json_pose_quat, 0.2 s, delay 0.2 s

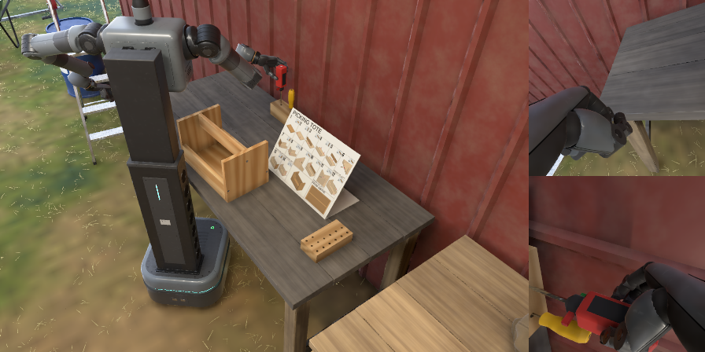R 519 -465 1015, -61 -65 -46, 73 -68 -2, 35, tips 17 20 123, 26 71 125, 6 72 124, -15 73 121. L 414 419 875, -9 -23 -97, -94 34 1, 0, tips 37 -63 103, 25 -43 64, 6 -41 65, -13 -38 59. Base. Camera -1440 -613 2048, 75 9 -66, 11 -99 -1
{"right": {"position": [0.519, -0.465, 1.015], "rotation": [0.202, 0.781, 0.345, -0.480], "gripper": 0.035, "thumb": [0.017, 0.020, 0.123], "index": [0.026, 0.071, 0.125], "middle": [0.006, 0.072, 0.124], "ring": [-0.015, 0.073, 0.121]}, "left": {"position": [0.414, 0.419, 0.875], "rotation": [0.103, 0.572, -0.811, 0.069], "gripper": 0.000, "thumb": [0.037, -0.063, 0.103], "index": [0.025, -0.043, 0.064], "middle": [0.006, -0.041, 0.065], "ring": [-0.013, -0.038, 0.059]}, "base": [0.000, 0.000, 0.000]}

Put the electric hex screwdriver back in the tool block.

{"right": {"position": [0.520, -0.464, 1.011], "gripper": 0.020, "thumb": [0.023, 0.072, 0.098], "index": [0.023, 0.040, 0.113], "middle": [0.006, 0.055, 0.118], "ring": [-0.017, 0.066, 0.119]}, "left": {"gripper": 0.001, "thumb": [0.037, -0.065, 0.101], "index": [0.025, -0.042, 0.064], "middle": [0.006, -0.041, 0.064]}}
